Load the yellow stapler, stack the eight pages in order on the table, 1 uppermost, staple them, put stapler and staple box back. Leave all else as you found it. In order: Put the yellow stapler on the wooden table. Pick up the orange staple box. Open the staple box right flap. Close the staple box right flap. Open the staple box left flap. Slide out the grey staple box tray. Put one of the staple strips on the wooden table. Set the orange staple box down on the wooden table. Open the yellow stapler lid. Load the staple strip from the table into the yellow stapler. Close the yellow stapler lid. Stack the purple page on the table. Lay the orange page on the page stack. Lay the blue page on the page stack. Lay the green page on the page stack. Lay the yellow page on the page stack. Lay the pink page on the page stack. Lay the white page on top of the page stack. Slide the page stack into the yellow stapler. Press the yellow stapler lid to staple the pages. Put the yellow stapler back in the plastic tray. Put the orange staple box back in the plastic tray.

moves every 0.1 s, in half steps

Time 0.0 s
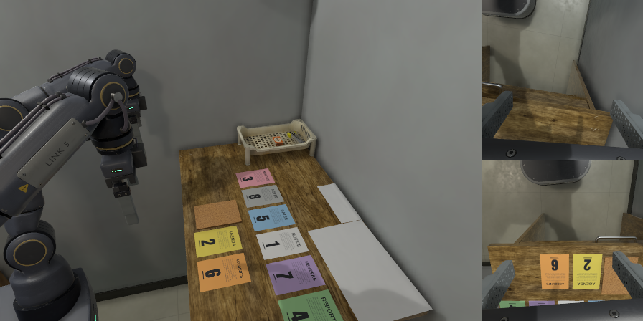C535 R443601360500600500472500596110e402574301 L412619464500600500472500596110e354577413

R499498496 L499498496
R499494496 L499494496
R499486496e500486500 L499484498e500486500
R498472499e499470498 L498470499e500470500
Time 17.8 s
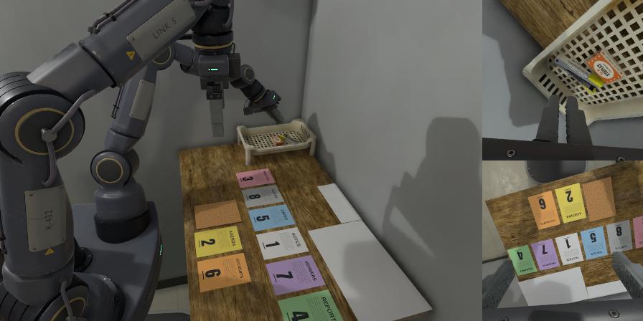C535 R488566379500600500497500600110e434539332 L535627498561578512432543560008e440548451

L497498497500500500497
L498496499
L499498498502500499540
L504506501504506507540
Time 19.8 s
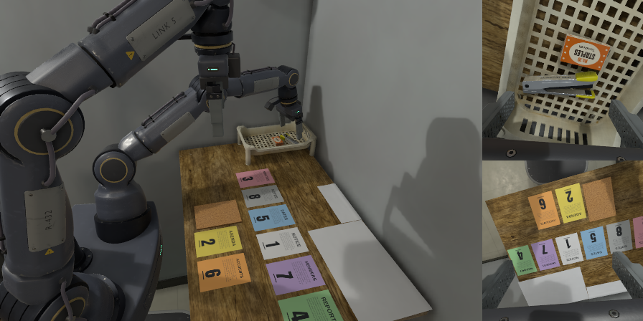C535 R487566379500600500497500600110e434539332 L547644505514599508456498590106e473581456

L508532498
L502530499
L498524499500500500500
L498522499
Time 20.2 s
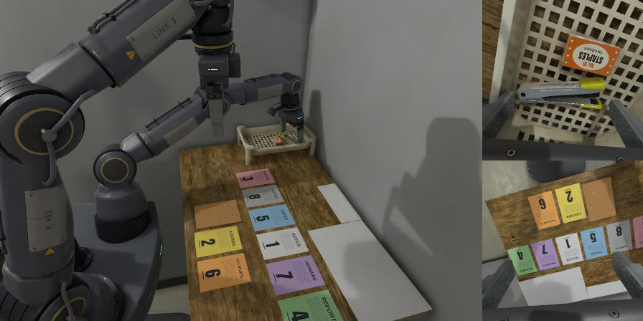C535 R488566379500600500497500600110e433539332 L548650506512599507456499590106e476588458

L495516504
L491504511
L489498513
L489496513
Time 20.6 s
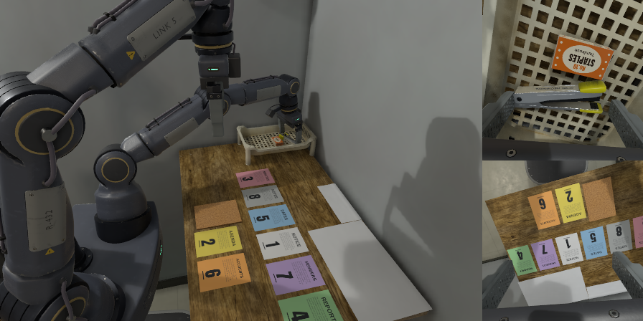C535 R488566379500600500497500600110e433539332 L547653508512599507456499590106e475589459

L494498508504500493500
L497498503507500486500
L497496497511500478500
L499498496514500474500
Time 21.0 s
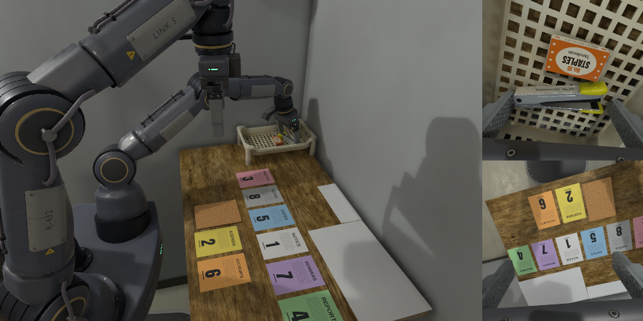C535 R488566379500600500497500600110e433539332 L547653509523596513456499590106e472579457

L499498496515502471500
L499500496514502469500
L499498496514500469500
L499498496514500469500
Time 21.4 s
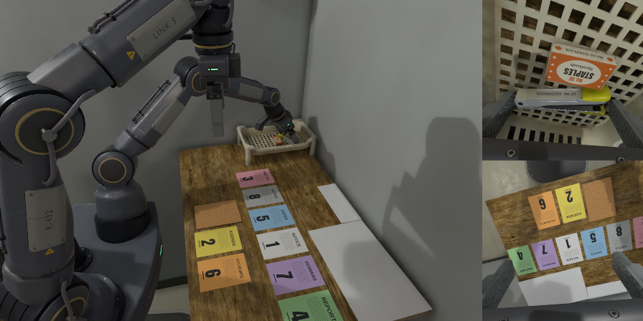C535 R488566379500600500497500600110e434539332 L547653509544587523456499590106e464568454

L499496496515500471500
L497496497515500471500
L497496497512500476500
L498496499508500483500
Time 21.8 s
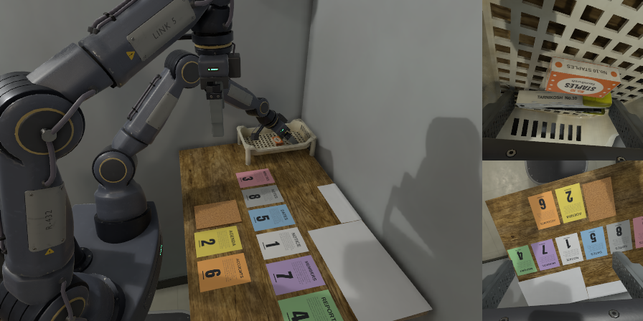C535 R488566379500600500497500600110e434539332 L547653508560574531456498590106e458563456

L499496498504500491500
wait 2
L499498496500500500497
hold
L498498499500500500496
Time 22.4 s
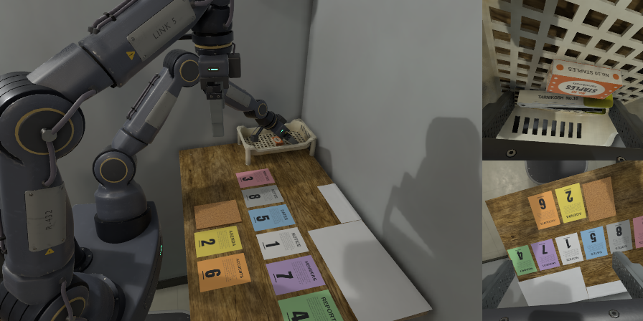C535 R488566379500600500497500600110e434539332 L547653508562572531456499590106e457562458

hold
hold
hold
hold
hold
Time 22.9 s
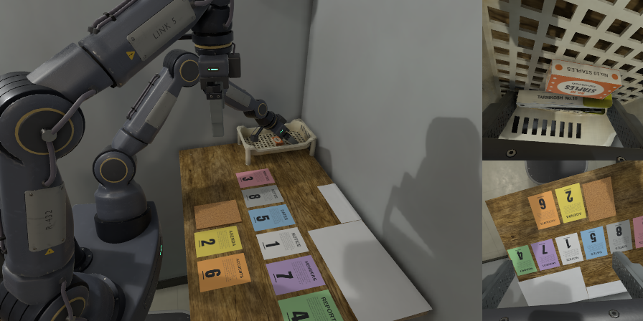C535 R488566379500600500497500600110e434539332 L547653508562572531456499590102e457563458

L497498497502500499497
hold
L499496498500500500497
hold
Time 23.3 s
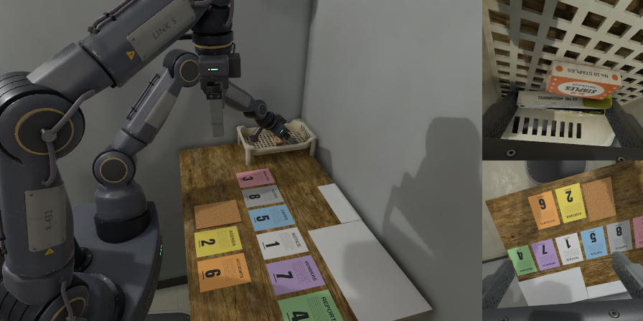C535 R488566379500600500497500600110e434539332 L547653508562572532456498590098e457562457

hold
hold
L497478497
L497456497499500498500
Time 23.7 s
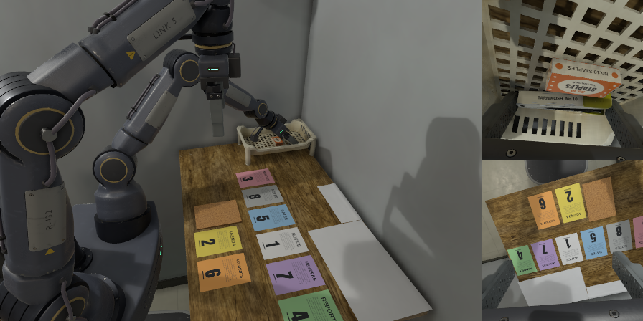C535 R488566379500600500497500600110e434539332 L547652508561572531456498590098e457562457

L492444494493492498500
L487440489482482496500
L480432479469470494500
L472424472459460493500
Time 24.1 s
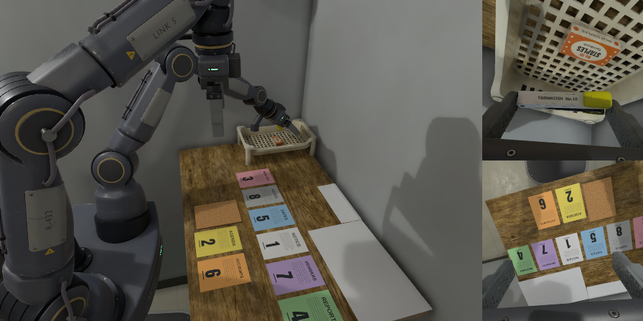C535 R488566379500600500497500600110e434539332 L544639506560574530445511583098e453555451

L460430467454454492500
L451444464454454492500
L444466461455456494500e464470468
L440478460453454494500
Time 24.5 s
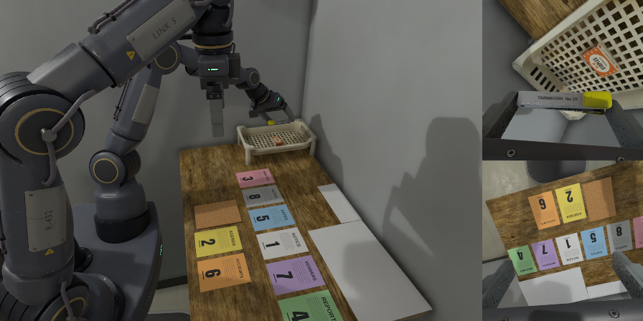C535 R488566379500600500497500600110e434539332 L535627499556580523423539551098e445547443

L433490458454454492500
L426496458454454492500
L424500456454456492500
L425500454452454492500
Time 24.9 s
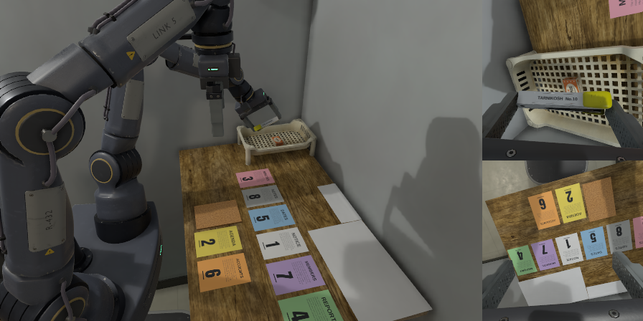C535 R488566379500600500497500600110e434539332 L520626490555583513416554507098e432541441

L426506456452454492500
L431512461455456494500
L434522464455454494500
L437530465455454494500
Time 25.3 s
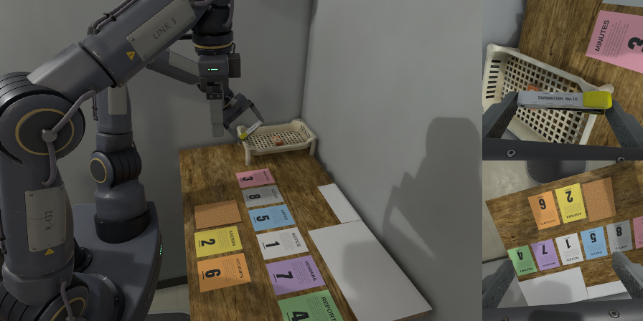C535 R488566379500600500497500600110e434539332 L505629482557582504426553460098e415539444

L442538468454454492500
L445546472452454492500
L448554477455456494500
L451560478455456494500
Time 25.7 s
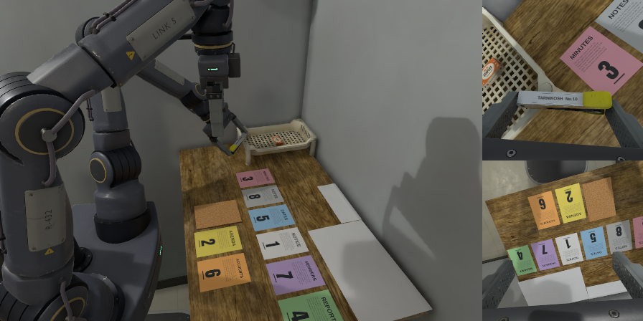C535 R488566379500600500497500600110e434539332 L493640476562578496450535421098e408540448

L455560479454456492500e550500495
L457560480456456491500e564506499
L461554486461460494500e573512503
L470542489469468494500e574516507
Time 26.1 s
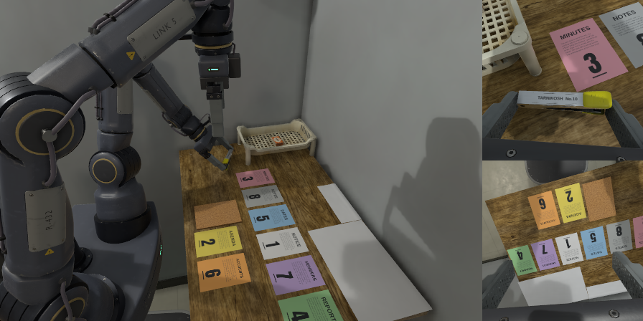C535 R488566379500600500497500600110e434539332 L484653472568573492479508402098e421541448

L482532495482480496500
L489528497493492498500
L495524497
L497520497500500500500
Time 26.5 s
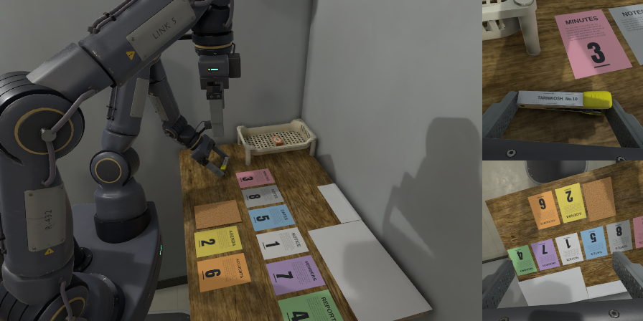C535 R488566379500600500497500600110e434539332 L482659471570570492488500401098e434545450

L498512499
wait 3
L498498499500500500500
hold
hold
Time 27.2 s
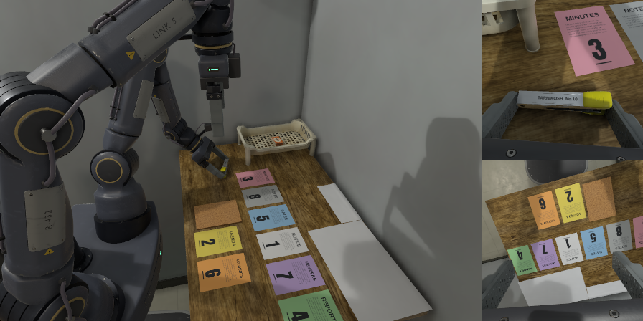C535 R488566379500600500497500600110e434539332 L482661471571570492489500401098e436546451

hold
L499498498500500500512
hold
hold
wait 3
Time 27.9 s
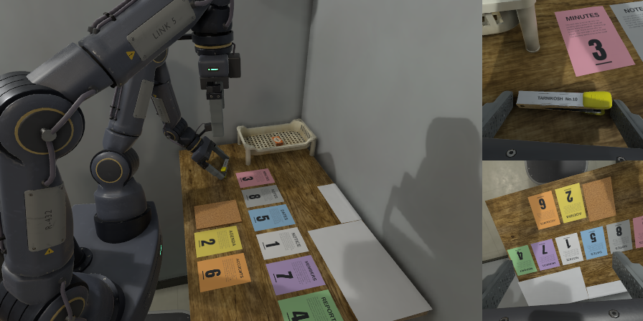C535 R488566379500600500497500600110e434539332 L482661471571570492489500401110e436546451

L495492497
L487476499
L482460501
L479456499
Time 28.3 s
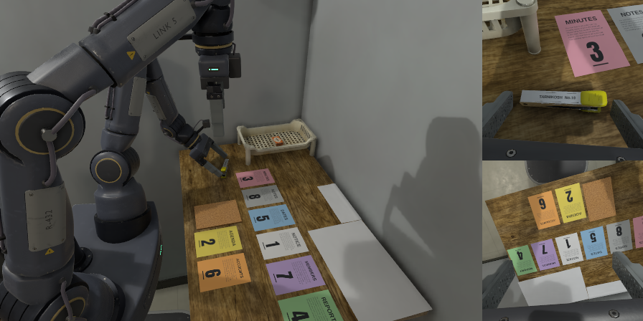C535 R488566379500600500497500600110e434539332 L480657471571570492488500401110e427543450

L484464500
L492480500
L498494499501500502500
L499498498
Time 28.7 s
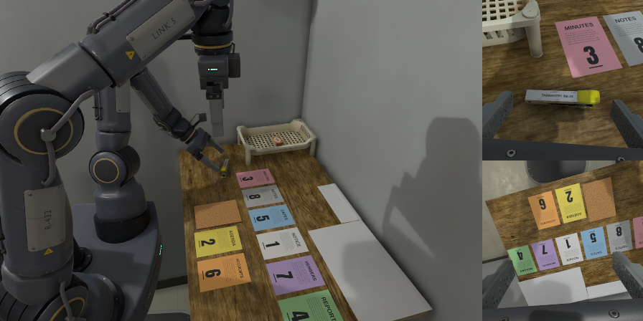C535 R487566379500600500497500600110e434539332 L478652471571570492489500401110e415540449

hold
hold
hold
L506478500504512505460
L518458504509522512460
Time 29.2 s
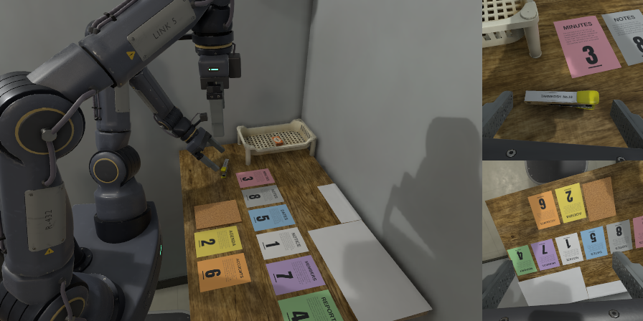C535 R488566379500600500497500600110e434539332 L479651471569572490485501401110e412540449

L523448508514526515460
L524446512514526515500
L524444512514528515460
L529448515515532519460
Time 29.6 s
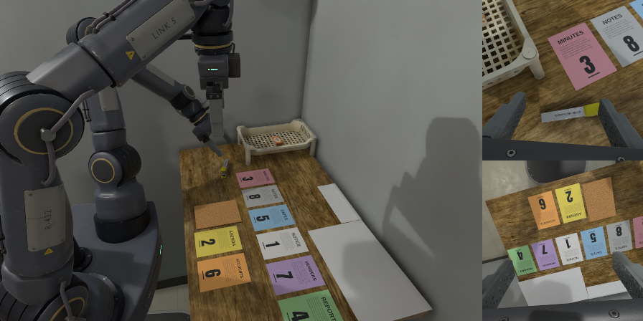C535 R488566379500600500497500600110e434539332 L484639474558580485465508407074e401541450

L547446527521540525500
L564452538524546529500e606498488
L576470544524546527500e634512491
L584488552521546525500
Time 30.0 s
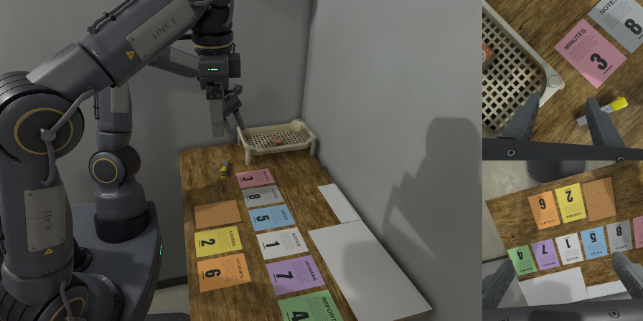C535 R488566379500600500497500600110e434539332 L497630482536592484436512424049e421541448

L589500553521544523500
L585508554520540521500
L586510556520540521500
L583518554520538519500
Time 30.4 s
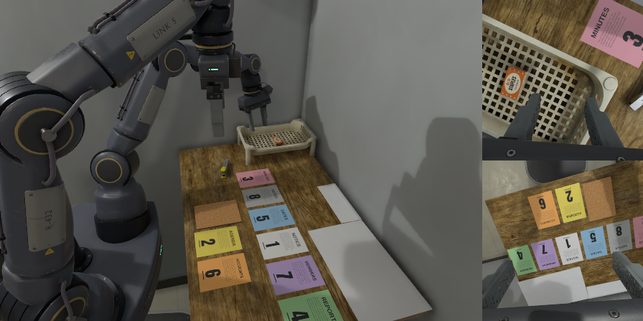C535 R488566379500600500497500600110e434539332 L514631493516598489415508447049e452554450

L580536549517532516500
L571548541514526513500
L553546529511518509500
L534532518507512504500
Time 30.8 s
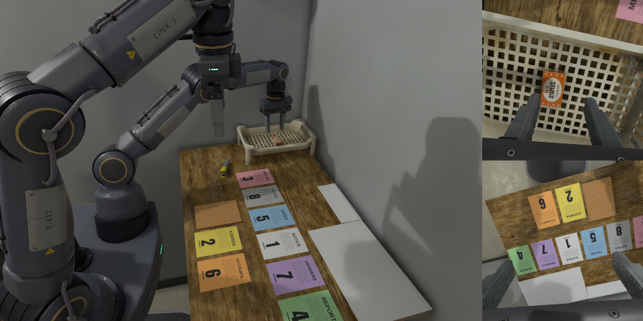C535 R488566379500600500497500600110e433539332 L530640503501600498405500468049e470575456

L514514507
hold
hold
hold
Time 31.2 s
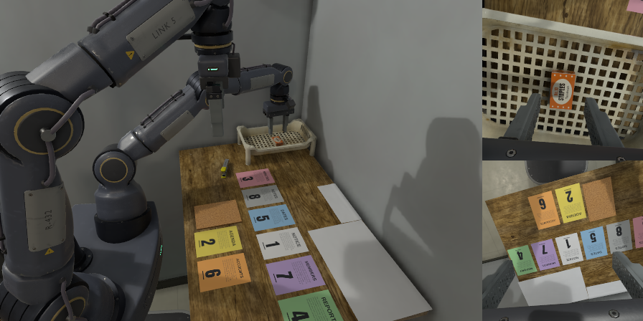C535 R487566379500600500497500600110e433539332 L533644505500600500404500472049e472579457

L499516498500500500491
L499534498
L499538498500498500500
L498532499
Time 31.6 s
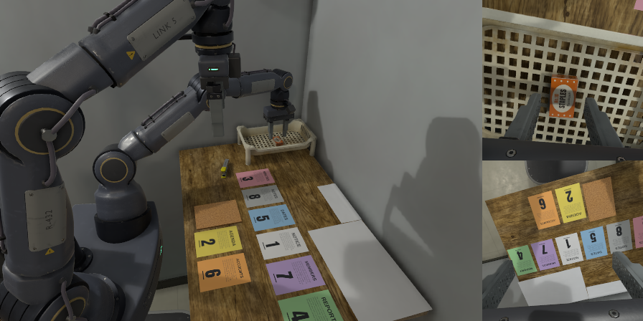C535 R488566379500600500497500600110e434539332 L534649505500600500404500472042e472580457

L498526499
L498522499
L498510499
L498502499
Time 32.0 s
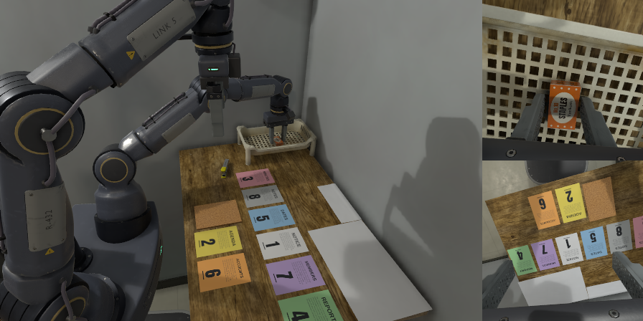C535 R488566379500600500497500600110e433539332 L534654505500600500404500471040e473582457

hold
hold
L498498499500500500497
L498496499500500500496
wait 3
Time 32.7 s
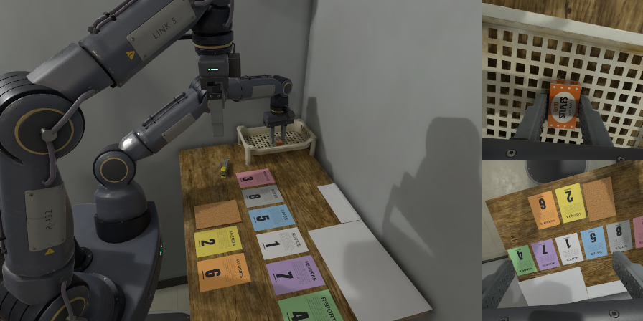C535 R488566379500600500497500600110e433539332 L534654505500600500404500471036e473582457

L497498497502500499497
hold
L498498499500500500497
hold
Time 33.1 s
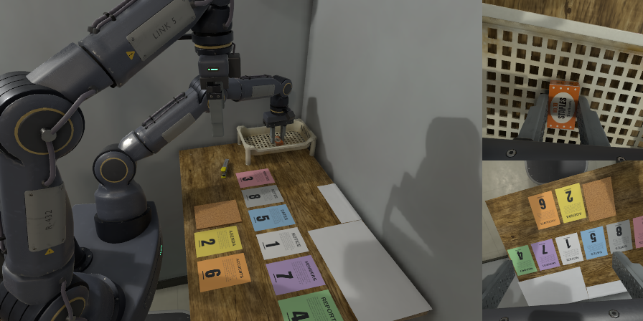C535 R488566379500600500497500600110e433539332 L534654505500600500404500471031e473581457

hold
L499498496500500500497
hold
L497498497500500500496
L498498499500500500508
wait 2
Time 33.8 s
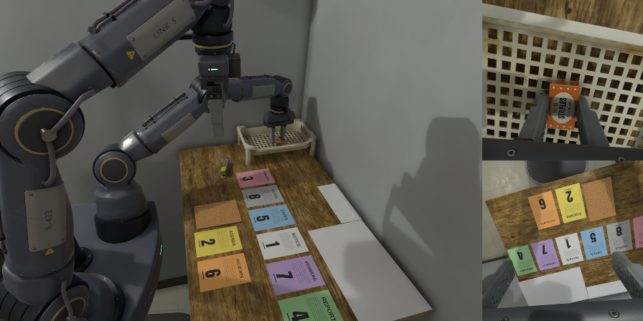C535 R488566379500600500497500600110e433539332 L534654505500600500404500471030e473582457

hold
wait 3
R498508494506506507460 L497474497
R501520489512512513460 L497450497
R506532484516516521460 L495434489499500498500
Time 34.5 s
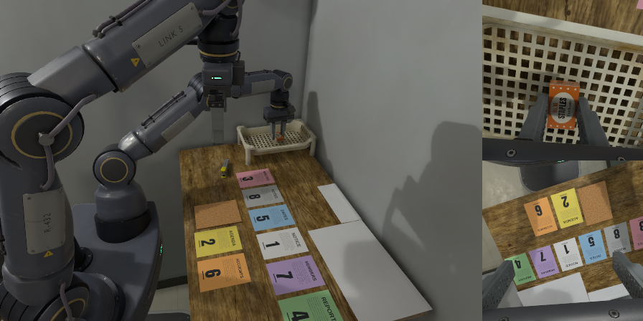C535 R488569378493600506503494600110e434539330 L534648505500600500404500471030e472580457

R506538484519520526500 L492432477498500499500
R507540481524524529500 L485424461496502499500
R509542481524526529460 L478422442494502500500
R509542481524524529460 L476430426491500498500
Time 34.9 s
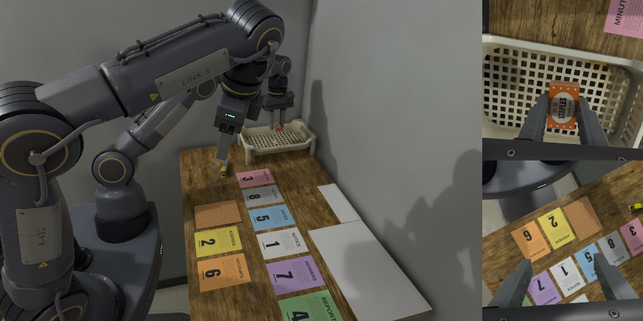C535 R491578375474593525523481595061e438540323 L531632495501600496404500472030e467570452

R509542481525524531469 L473442414489500499500
R510542483525526531500 L472462404487502497500
R510542483524526529500 L472476398482502496500
R512540482524524529500 L474488395480502495500
